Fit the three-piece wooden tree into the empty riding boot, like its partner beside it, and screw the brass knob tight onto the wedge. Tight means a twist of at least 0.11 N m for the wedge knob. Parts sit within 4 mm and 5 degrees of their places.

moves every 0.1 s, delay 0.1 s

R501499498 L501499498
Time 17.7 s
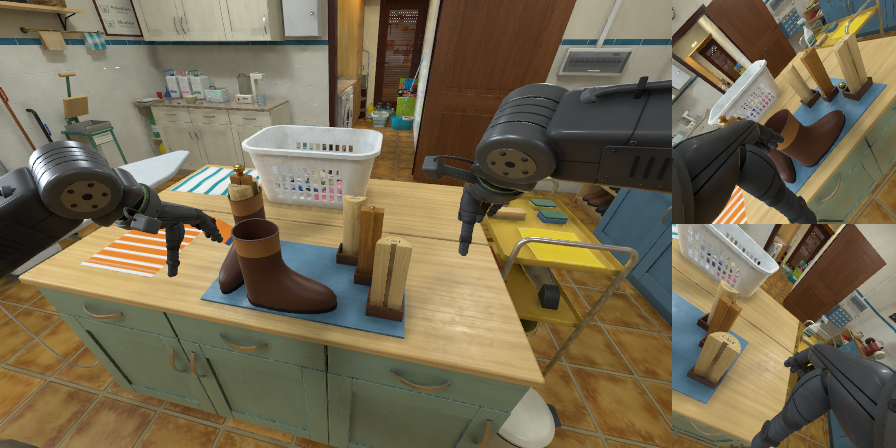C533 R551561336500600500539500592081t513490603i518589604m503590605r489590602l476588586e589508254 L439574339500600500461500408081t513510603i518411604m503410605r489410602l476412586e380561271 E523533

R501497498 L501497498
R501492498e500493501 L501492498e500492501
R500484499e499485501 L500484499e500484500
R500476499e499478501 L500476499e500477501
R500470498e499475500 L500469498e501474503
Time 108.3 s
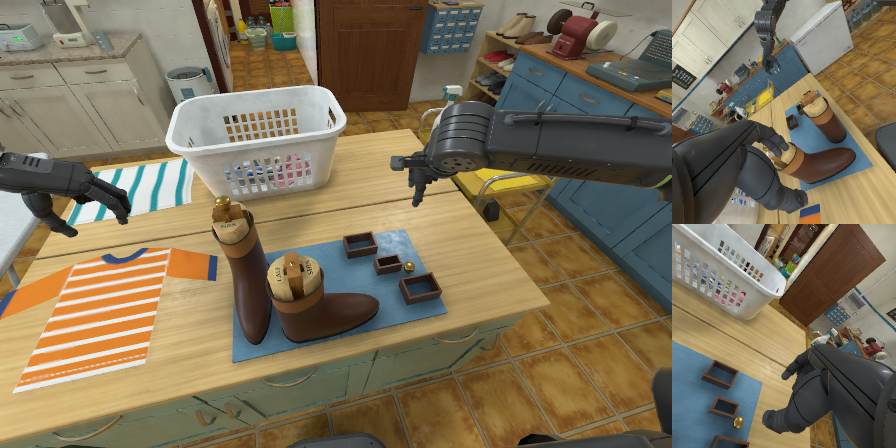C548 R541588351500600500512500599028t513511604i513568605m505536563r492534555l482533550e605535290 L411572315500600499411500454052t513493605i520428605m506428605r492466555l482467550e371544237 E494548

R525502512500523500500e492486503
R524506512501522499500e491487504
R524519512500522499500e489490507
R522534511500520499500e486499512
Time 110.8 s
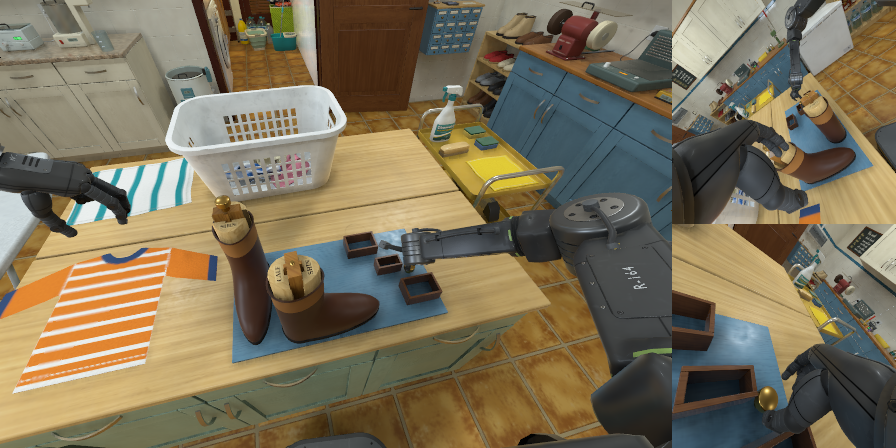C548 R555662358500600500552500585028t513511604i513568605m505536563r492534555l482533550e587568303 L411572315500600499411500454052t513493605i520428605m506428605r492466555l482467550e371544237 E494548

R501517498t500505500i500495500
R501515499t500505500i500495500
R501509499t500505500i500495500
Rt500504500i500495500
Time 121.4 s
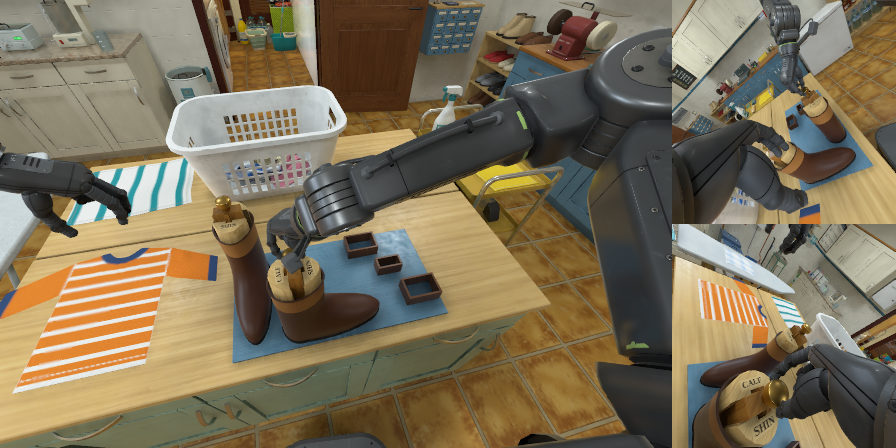C548 R480596318500600500423500563009t502524605i525553606m505537559r492535553l482534547e570526308 L411572315500600499411500454052t513493605i520428605m506428605r492466555l482467550e371543236 E494548

Rt514514495i492487494
Rt513516495i494486495
Ri496485496
Rt508518495
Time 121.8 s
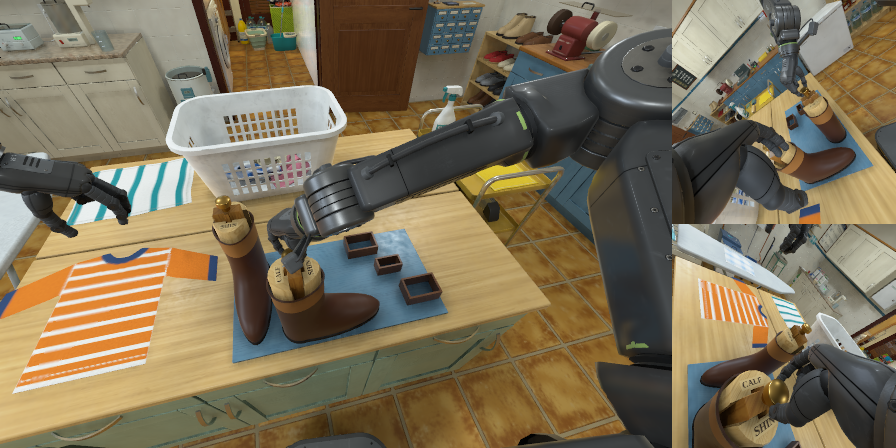C548 R480596318500600500423500563015t511520605i516557605m505537559r492535553l482534547e570526308 L411572315500600499411500454052t513493605i520428605m506428605r492466555l482467550e371543236 E494548

Rt502500500i497501500
Rt501496500i498504500
Rt500496499i499505499
R501500499t495497499i504503499
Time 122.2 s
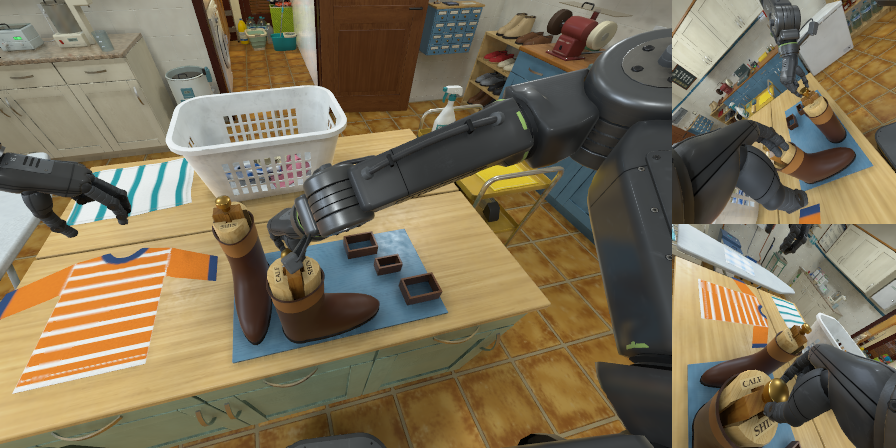C548 R480596318500600500423500563019t515518605i512561606m505537559r492535553l482534547e570526308 L411572315500600499411500454052t513493605i520428605m506428605r492466555l482467550e371543236 E494548

Rt488501500i511500500
Rt483505500i516495500
Rt485508500i513493501
Rt494510500i505491500
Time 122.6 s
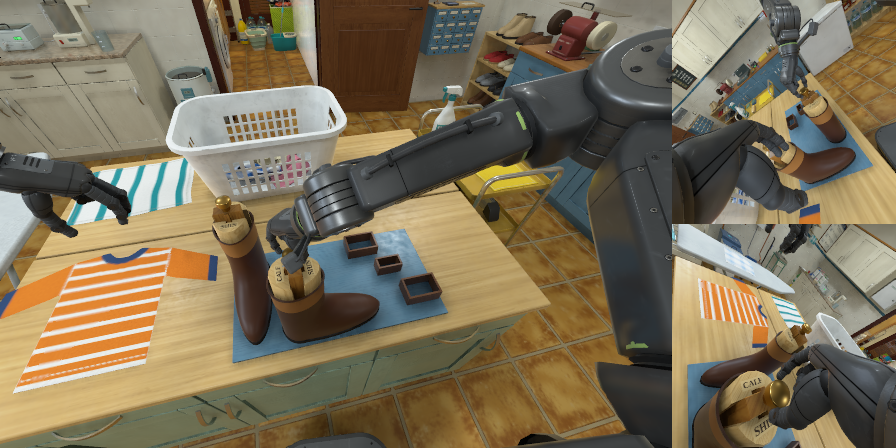C548 R480596318500600500423500563018t501519605i526560605m505537559r492535553l482534547e569526308 L411572315500600499411500454052t513493605i520428605m506428605r492466555l482467550e371543237 E494548

Rt505513500i497487498
Rt512516499i492484496
Rt514510499i492487496
hold
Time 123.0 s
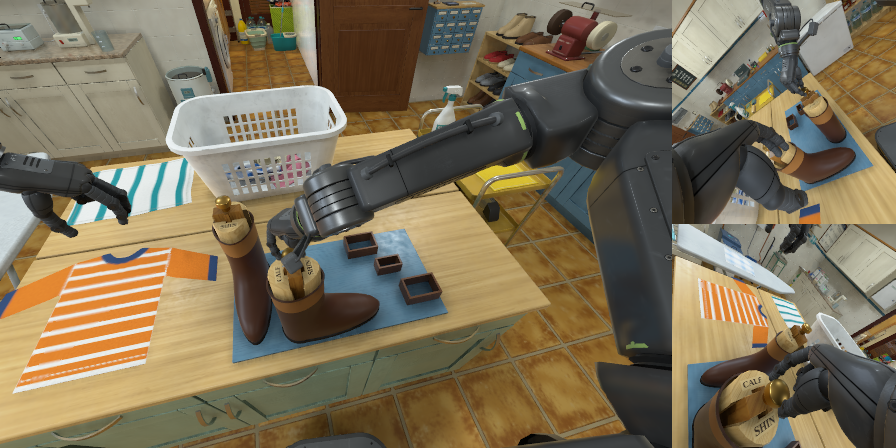C548 R480596318500600500423500563005t499527605i528552605m505537559r492535553l482534547e569526308 L411572315500600499411500454052t513493605i520428605m506428605r492466555l482467550e371543237 E494548

Rt513510498i492488495
Rt513512497i492488495
Rt513513496i492488494
Rt513514496i492487495
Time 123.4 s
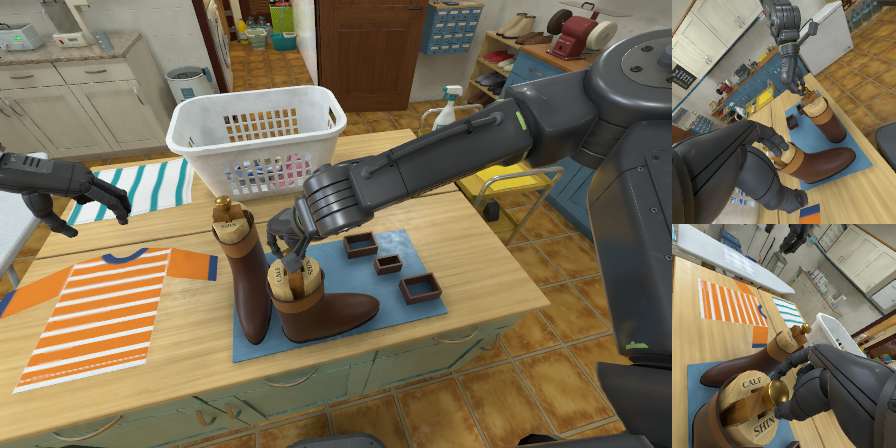C548 R480596318500600500423500563011t503523605i524554606m505537559r492535553l482534547e569526308 L411572315500600499411500454052t513493605i520428605m506428605r492466555l482467550e371543236 E494548

Rt513516495i493486495
Rt512517495i494485495
hold
Rt503501499i496501500
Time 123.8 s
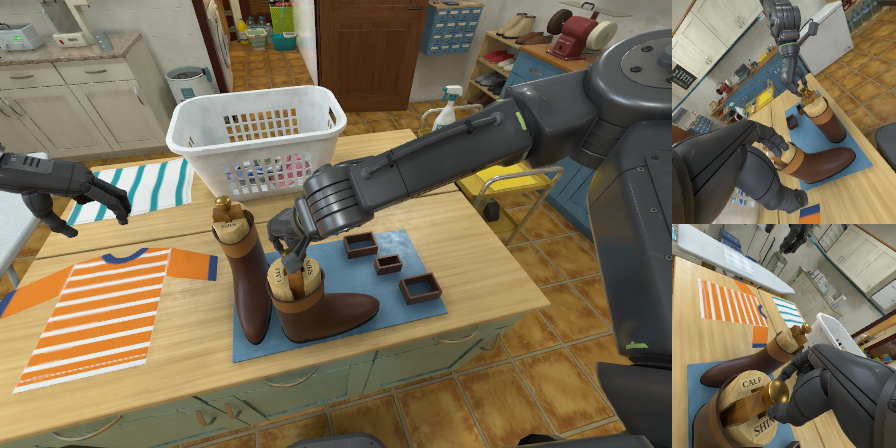C548 R480596318500600500423500563015t513519605i514557605m505537559r492535553l482534547e569526308 L411572315500600499411500454052t513493605i520428605m506428605r492466555l482467550e371543236 E494548

Rt501498499i498504500
Rt500496499i499505500
Rt498497500i502504500
Rt491499500i509501500
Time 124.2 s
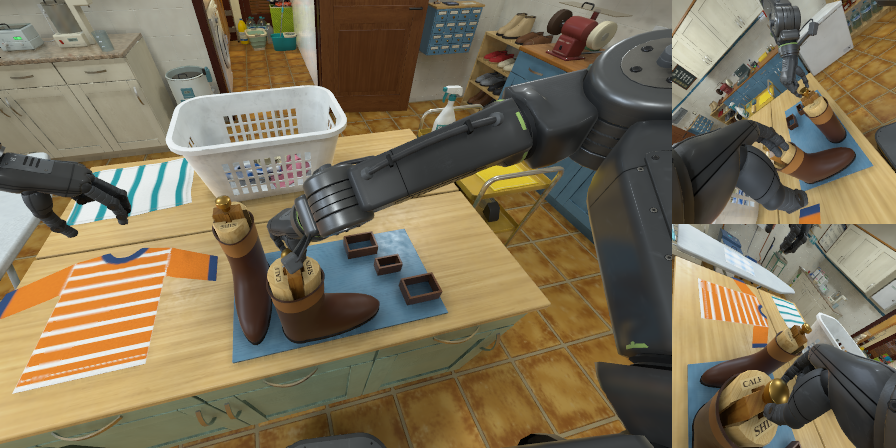C548 R480596318500600500423500563020t515517604i512562606m505537559r492535553l482534547e569526308 L411572315500600499411500454052t513493605i520428605m506428605r492466555l482467550e371543236 E494548

Rt484504500i514496500
Rt483508500i515493500
Rt490509500i509492500
Rt501512500i501489499
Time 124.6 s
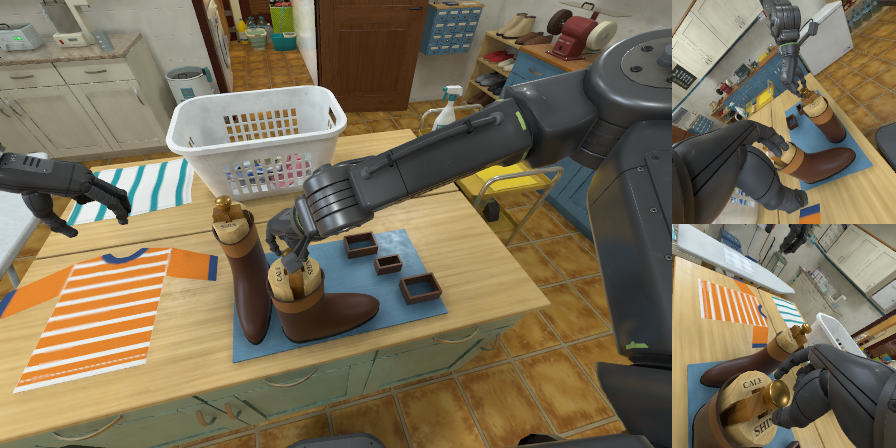C548 R480596318500600500423500563015t497520605i528558606m505537559r492535553l482534547e569526308 L411572315500600499411500454052t513493605i520428605m506428605r492466555l482467550e371543237 E494548

Rt510515499i493485496
Rt513516498i491485495
Rt514510499i492488496
hold
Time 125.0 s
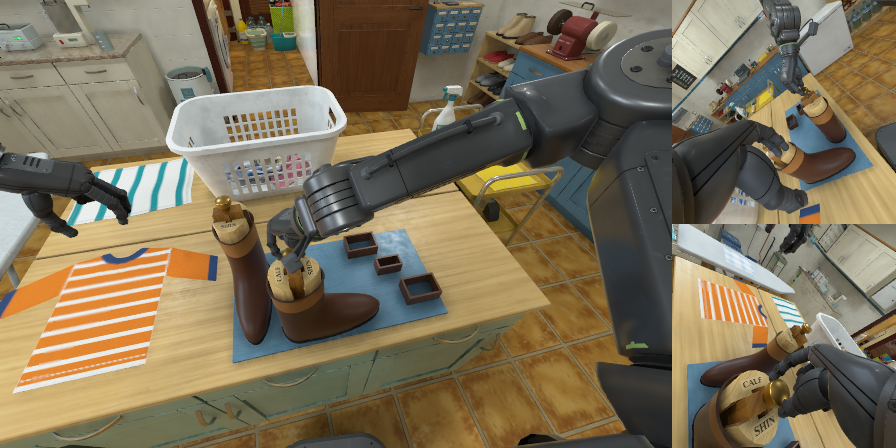C548 R480596318500600500423500563005t499527605i527552605m505537559r492535553l482534547e569526308 L411572315500600499411500454052t513493605i520428605m506428605r492466555l482467550e371543237 E494548

Rt514510498i492488495
Rt514512497i492488495
Rt514513496i491488495
Rt514515495
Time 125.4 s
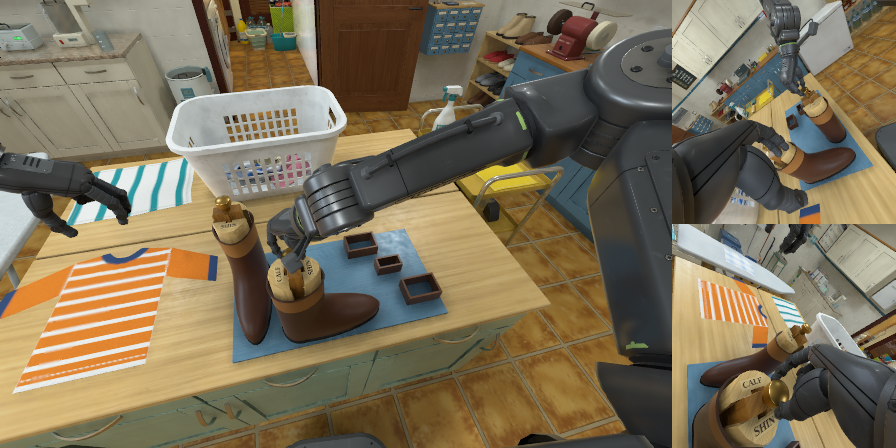C548 R480596318500600500423500563011t504522605i523555606m505537559r492535553l482534547e569526308 L411572315500600499411500454052t513493605i520428605m506428605r492466555l482467550e371543236 E494548

Ri494486495
Rt511518495i496485495
Rt508518494
Rt502499499i496502499
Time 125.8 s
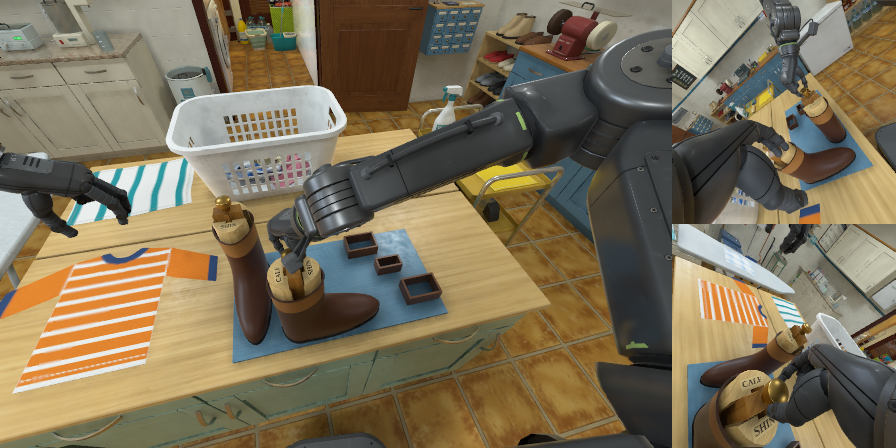C548 R480596318500600500423500563015t513520605i515557606m505537559r492535553l482534547e570526308 L411572315500600499411500454052t513493605i520428605m506428605r492466555l482467550e371543236 E494548

Rt501496499i498505500
Rt499496500i499505500
Rt494498500i505503500
Rt486502500i512499500
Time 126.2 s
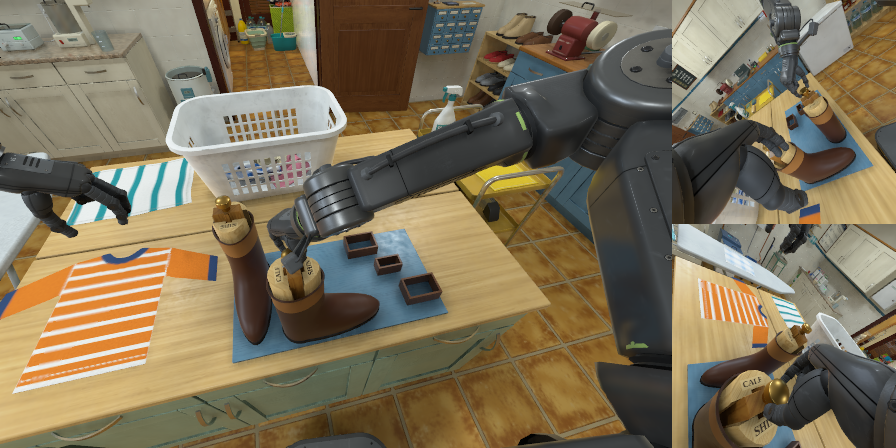C548 R480596318500600500423500563021t514516605i512562606m505537559r492535553l482534547e569526308 L411572315500600499411500454052t513493605i520428605m506428605r492466555l482467550e371543236 E494548

R502500499t483506500i516494500
Rt487509500i512492500
Rt497510500i504490499
Rt507514499i496487497
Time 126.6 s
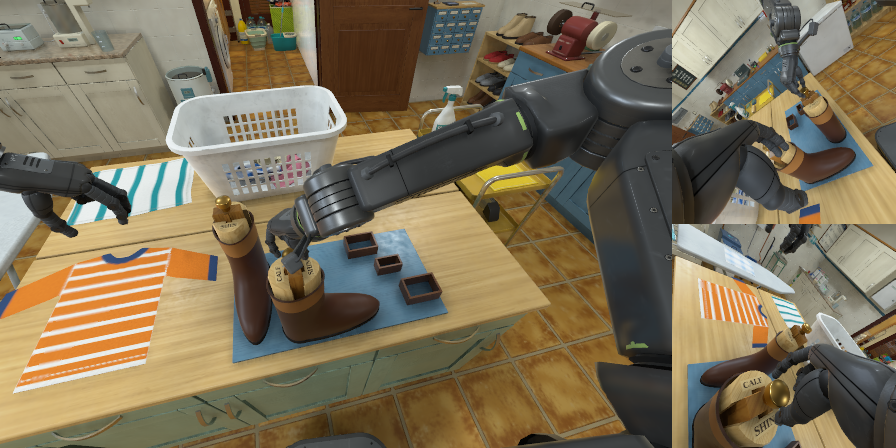C548 R480596318500600500423500563013t496522605i529556606m505537559r492535553l482534547e570526308 L411572315500600499411500454052t513493605i520428605m506428605r492466555l482467550e371543237 E494548

Rt512516498i491484495
Rt514510499i492488496
hold
Rt513509499i492488496
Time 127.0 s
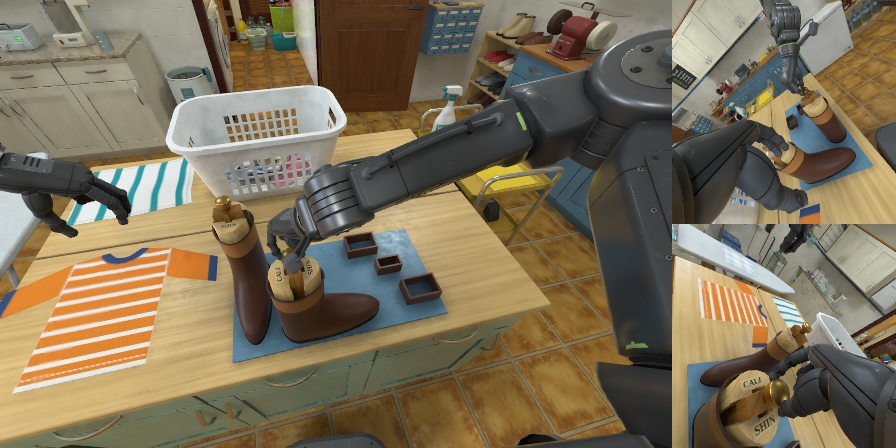C548 R480596318500600500423500563005t499527605i527552605m505537559r492535553l482534547e570526308 L411572315500600499411500454052t513493605i520428605m506428605r492466555l482467550e371543236 E494548

Rt513511497i492488495
Rt514513496i492488495
Rt514515495i493487494
Rt513516495i494486495
